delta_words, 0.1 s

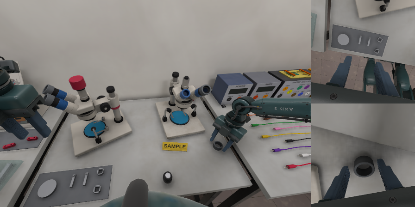R 282 519 326, -18 97 -14, 60 0 -80, 54. L -295 260 194, 1 100 0, 100 -1 9, 44. Base. Camera 1302, 0 65 76, 100 0 0

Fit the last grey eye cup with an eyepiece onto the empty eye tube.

R left 2 down 5 near 1 tipaway 0 L right 0
